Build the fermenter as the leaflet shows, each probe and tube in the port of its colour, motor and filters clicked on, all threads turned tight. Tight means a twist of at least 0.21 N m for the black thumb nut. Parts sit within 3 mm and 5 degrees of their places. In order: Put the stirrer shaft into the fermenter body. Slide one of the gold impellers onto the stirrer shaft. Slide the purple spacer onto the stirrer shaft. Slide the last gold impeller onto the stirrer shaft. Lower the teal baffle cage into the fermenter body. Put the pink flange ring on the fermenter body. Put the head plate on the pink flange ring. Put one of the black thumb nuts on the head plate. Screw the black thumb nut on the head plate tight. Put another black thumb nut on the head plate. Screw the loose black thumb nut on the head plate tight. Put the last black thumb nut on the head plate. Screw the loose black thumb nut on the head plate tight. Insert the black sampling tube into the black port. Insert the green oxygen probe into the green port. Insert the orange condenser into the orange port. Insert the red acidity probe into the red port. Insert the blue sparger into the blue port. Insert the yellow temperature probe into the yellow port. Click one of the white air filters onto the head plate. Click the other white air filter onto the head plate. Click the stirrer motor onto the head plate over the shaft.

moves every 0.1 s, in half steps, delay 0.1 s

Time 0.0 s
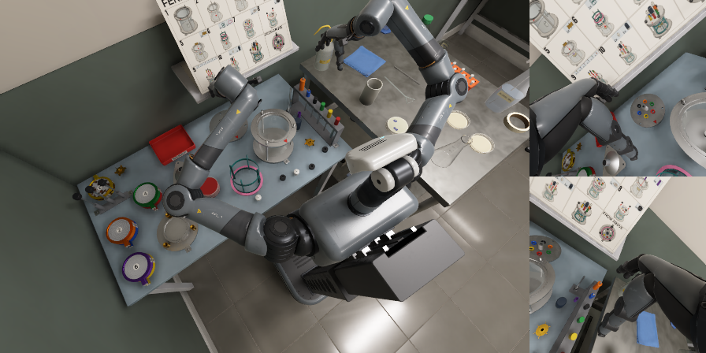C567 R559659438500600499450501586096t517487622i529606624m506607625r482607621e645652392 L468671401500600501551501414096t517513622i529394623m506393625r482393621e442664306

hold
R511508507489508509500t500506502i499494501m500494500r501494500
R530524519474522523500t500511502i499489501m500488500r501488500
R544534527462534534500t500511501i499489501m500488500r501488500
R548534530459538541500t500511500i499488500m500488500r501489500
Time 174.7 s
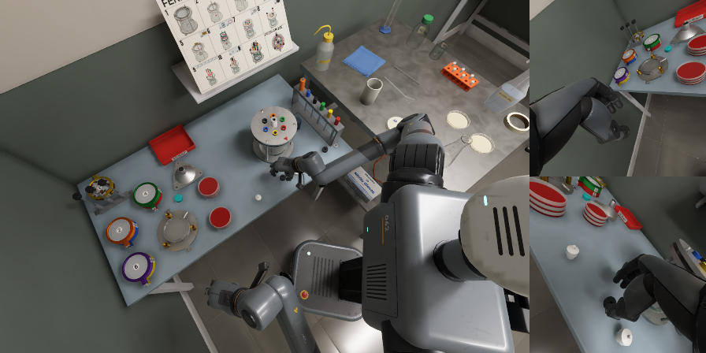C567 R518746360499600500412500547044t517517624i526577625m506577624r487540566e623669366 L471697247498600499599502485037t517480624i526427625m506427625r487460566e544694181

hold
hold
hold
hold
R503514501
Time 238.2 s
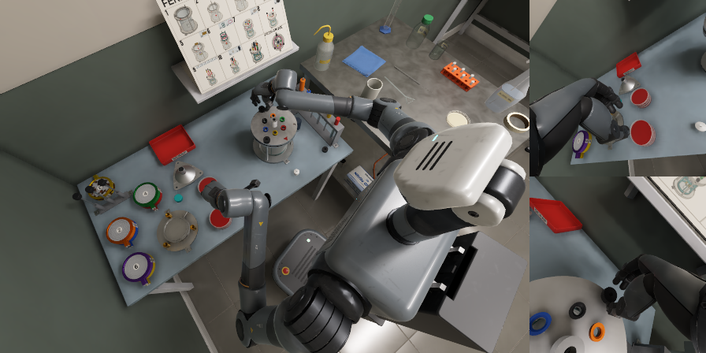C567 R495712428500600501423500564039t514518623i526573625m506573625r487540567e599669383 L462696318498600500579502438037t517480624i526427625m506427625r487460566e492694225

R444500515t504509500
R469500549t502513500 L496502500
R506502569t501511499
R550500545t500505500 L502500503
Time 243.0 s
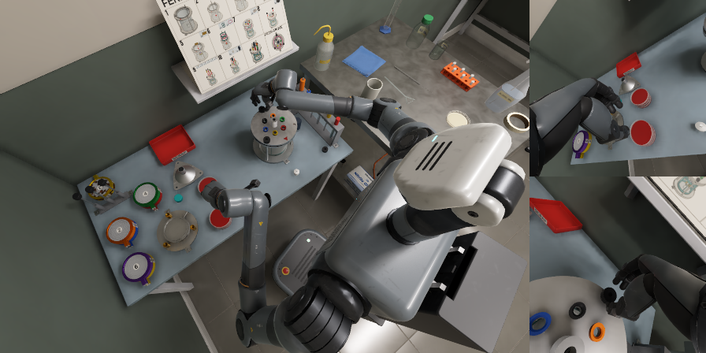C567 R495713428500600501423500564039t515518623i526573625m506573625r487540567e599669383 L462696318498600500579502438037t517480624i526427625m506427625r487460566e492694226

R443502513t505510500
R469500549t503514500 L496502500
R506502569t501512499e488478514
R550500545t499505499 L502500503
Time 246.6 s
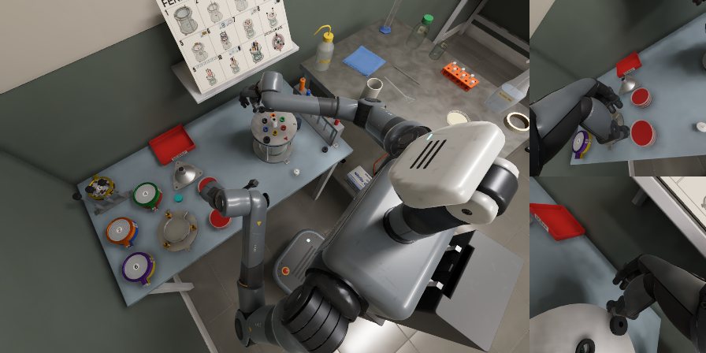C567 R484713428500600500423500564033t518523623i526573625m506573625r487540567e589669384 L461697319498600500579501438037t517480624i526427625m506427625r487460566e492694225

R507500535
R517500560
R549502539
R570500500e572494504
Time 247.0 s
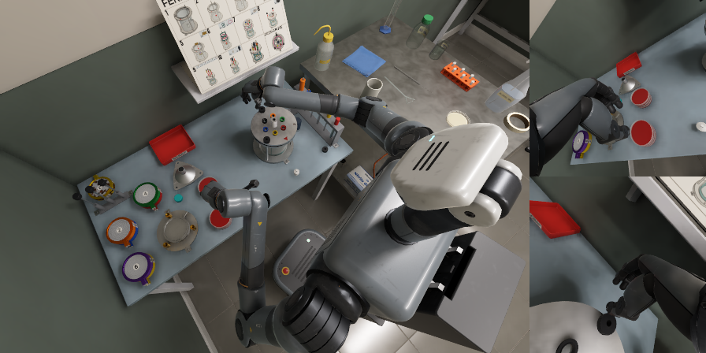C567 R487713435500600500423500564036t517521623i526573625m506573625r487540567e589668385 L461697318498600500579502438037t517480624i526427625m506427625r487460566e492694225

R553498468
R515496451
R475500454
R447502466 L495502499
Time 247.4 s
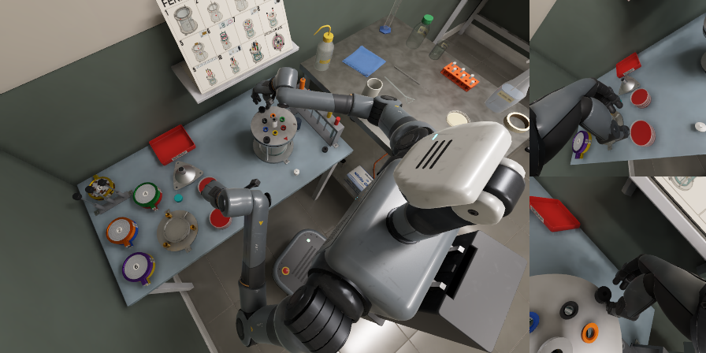C567 R497713430500600501423499564036t517521623i526573625m506573625r487540567e600668384 L462696319498600500579502438037t517480624i526427625m506427625r487460566e492694226

R438502490
R443500513t505510500
R471498550t503514499
R506502569t501512499
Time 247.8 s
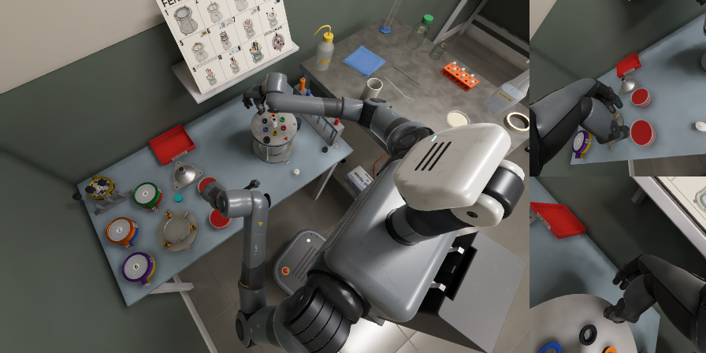C567 R486713427500600500423500564043t518514624i526573625m506573625r487540567e591669384 L462696318498600500579502438037t517480624i526427625m506427625r487460566e492694225

R551502542t499502500 L502500503
R576498503t499495500i500503500m500503499
R558498477t499493500i500504500m500504499
R522496471t499494500
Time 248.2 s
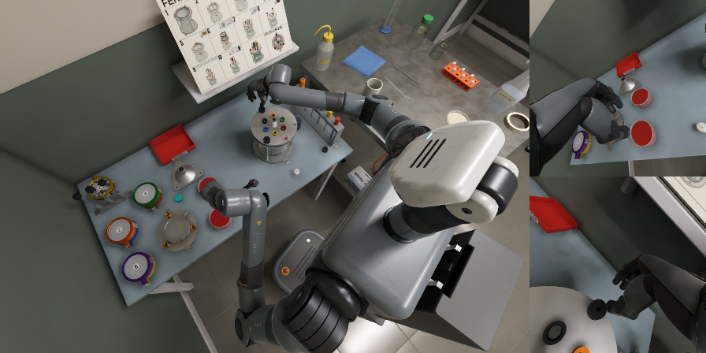C567 R494714435500600500423500564035t518522623i526574625m506574625r487540567e597667385 L461697319498600500579501438037t517480624i526427625m506427625r487460566e492694225

R490500487m500502500
R474502504
R475502489
R481500467
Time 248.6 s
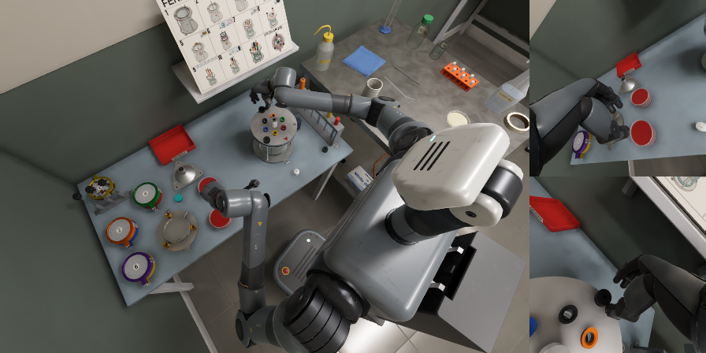C567 R495713432500600500423500564045t516516623i526577625m506577624r487540567e598668384 L461697319498600500579502438037t517480624i526427625m506427625r487460566e492694225

R473500463
R461500465t507504501
R470500469t509508501 L494502494
R497500476t508512500
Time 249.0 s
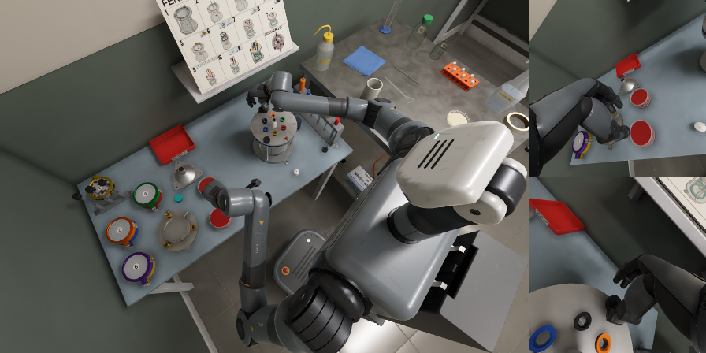C567 R491713426500600500423500564053t513508623i526577625m506577624r487540567e595670383 L462696319498600500579502438037t517480624i526427625m506427625r487460566e492694226

R531502493t502506500e536496502 L498500501
R549498515t499501500 L505496504
R542498535t497498500 L507496503
R519500547
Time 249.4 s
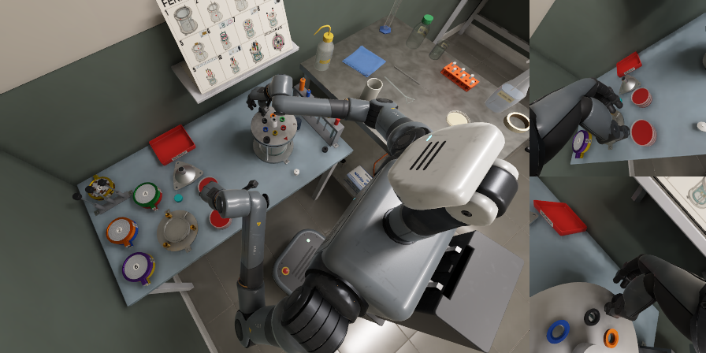C567 R494713425500600500423500564042t519519624i526577625m506577624r487540567e600669383 L461697318498600500579502438037t517480624i526427625m506427625r487460566e492694225

R492500537
R476500519
R476500491
R481500467
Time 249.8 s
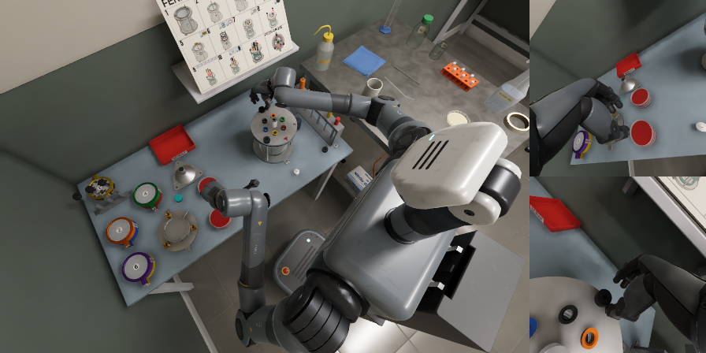C567 R495713432500600500423500564045t516516624i526577625m506577624r487540567e598668385 L461697319498600500579502438037t517480624i526427625m506427625r487460566e492694225

R472498461t503502500
R461498465t507504500
R471498466t509507500 L493502497
R492498467t511512500
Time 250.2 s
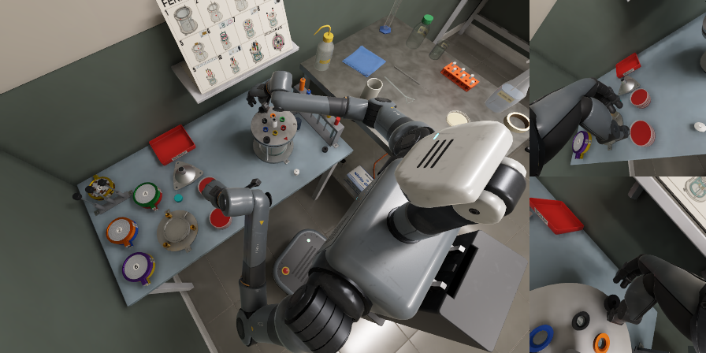C567 R492714427501600500423500564053t510507623i526577625m506577624r487540567e595669384 L462696319498600500578502438037t517480624i526427625m506427625r487460566e492694226

R524502490t506510500 L496502498
R546500515t500502500
R543500537t497499500 L507496503
R523500549t497497500
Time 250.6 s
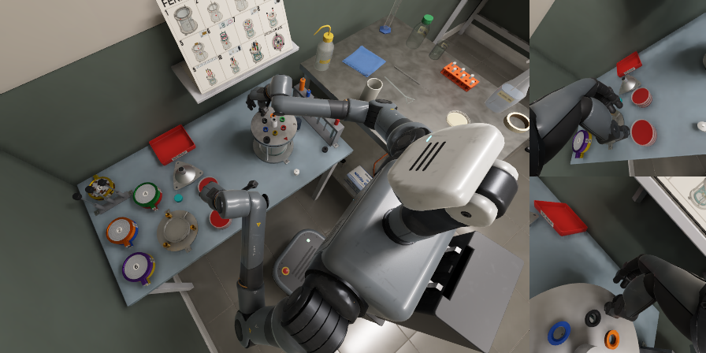C567 R494714424500600500423500564041t520519623i526577625m506577624r487540567e600670383 L461697318498600500579501438037t517480624i526427625m506427625r487460566e492694225

R495500538 L499502503
R476500519 L496504500
R475500489
R481498467
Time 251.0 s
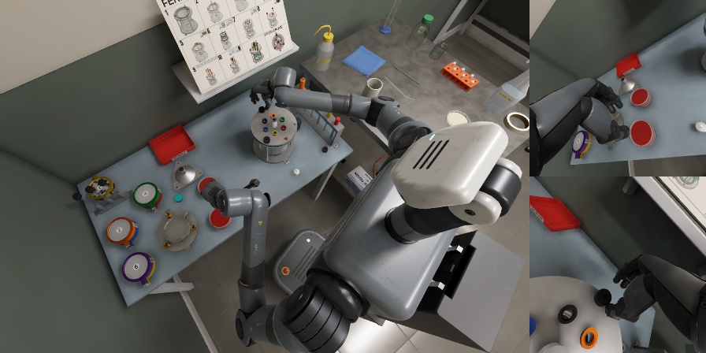C567 R495714433500600500423500564045t517516623i526577625m506577624r487540567e598668384 L461697319498600500579502438037t517480624i526427625m506427625r487460566e492694226

R472498461e485504498
R461498463t508502501 L500498496
R470498462t510506501
R484498458t514510501 L491502493
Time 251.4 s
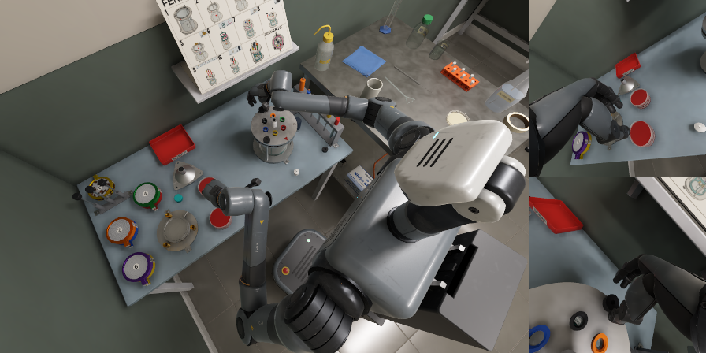C567 R492714429501600501423500564051t507509622i526577625m506577624r487540567e596669384 L463696319498600500578502438037t517480624i526427625m506427625r487460566e492694226

R494498474t513513501 L491502493
R503500493t502504500 L499500498
R509500504t498499500 L506498506
R509500507t496497500
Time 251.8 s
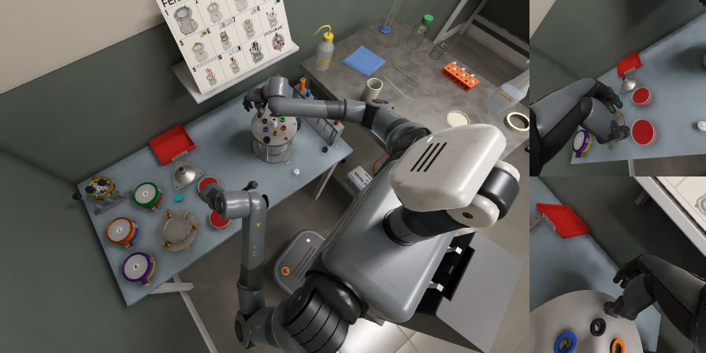C567 R489714422500600501423500564041t521519624i526577625m506577624r487540567e595670383 L461697317498600500579502439037t517480624i526427625m506427625r487460566e492694225

R509500504500494500500t497502500i500497500m500498500 L502500503
R524500505500462500500t498504499i500498500
R537498508500434500500t500515497i499493499m500493499r500500498
R527496507500450500500t500503500i500496500m500496500r500499500 L502500499
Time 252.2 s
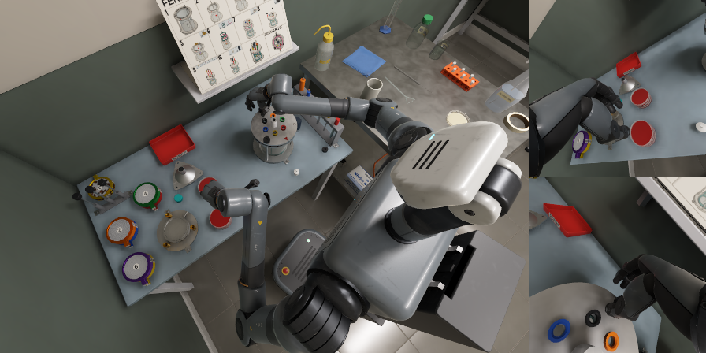C567 R493714423500600500416500554040t517519624i526575625m506576624r487540567e600668384 L461697319498600500579502438037t517480624i526427625m506427625r487460566e492694226

Rt500497500i500496500m500496500r500500501
Ri500497501m500496501r500500501
R497500499500500500500i500496500
Ri500495500m500496500
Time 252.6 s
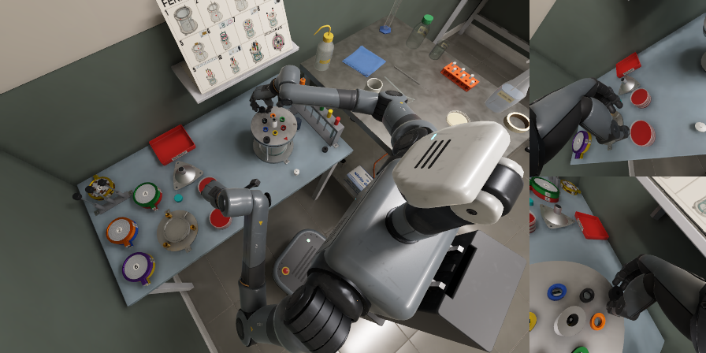C567 R497713425500600500406500534033t517521623i526571625m506571624r487540567e603664386 L462697319498600500579502438037t517480624i526427625m506427625r487460566e492694226

R499500498t500499501i499494500m500495500 L499498498
Rm500495500
R500500500i500495500m500495500
Ri499494500m500500499 L500500500
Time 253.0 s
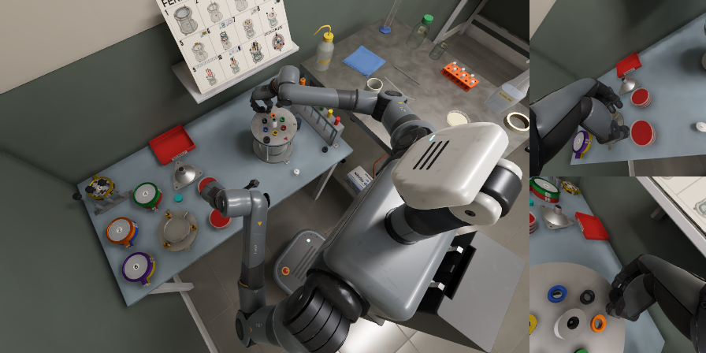C567 R496713424500600500406500534030t517519623i525565625m506566625r487540567e603664386 L461697318498600500579502438037t517480624i526427625m506427625r487460566e492694225

R503500501t501518497i499492498m500492497r500500499
Rt503535489i499484494m500485493r500500497
Rt506547478i498477489m500478489 L503500501
Rm500478489r500500497
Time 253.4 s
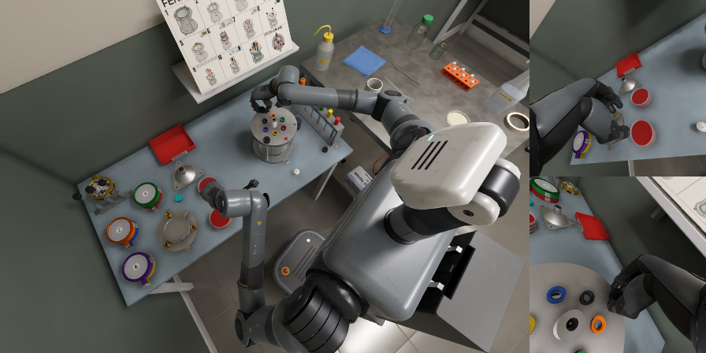C567 R496713424500600500406500534019t517526623i525561625m506563624r487540566e603664386 L461697318498600500579502438037t517480624i526427625m506427625r487460566e492694225

Rt506543478i498475488m500475487r500500497
Rr500500497
R502498503500500500500r500500497
Ri498476489r500500497
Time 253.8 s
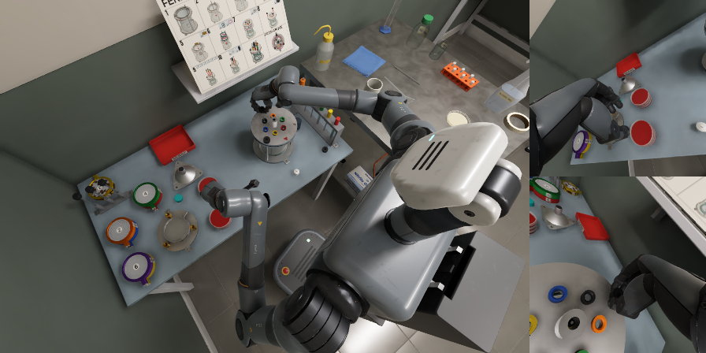C567 R496713424500600500406500534017t517528623i525560624m506563624r487540562e603664386 L461697318498600500579502438037t517480624i526427625m506427625r487460566e492694225

hold
R502498503500504500500r500501497
R501498502500516500500
R500500500500530500500
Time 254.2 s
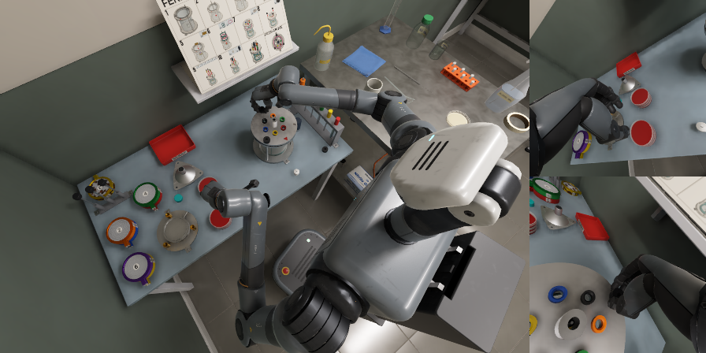C567 R496713424500600500406500534017t517528623i525560624m506563624r487540559e603664386 L461697318498600500579502438037t517480624i526427625m506427625r487460566e492694225

R501500502500536500500
R501500502500538500500m500474486r500501499
R502500503500538500500
R503500505500538500500
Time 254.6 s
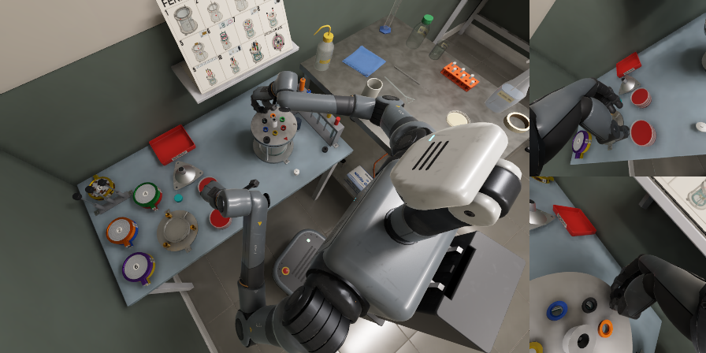C567 R495713424500600500415500553017t513528623i525559624m506564624r487541557e602668384 L461697318498600500579502438037t517480624i526427625m506427625r487460566e492694225

R503500505500538500500t513543478i498478490r500501500
R503500505500538500500
R503500505499538498500
R503500505499540498500t515544478
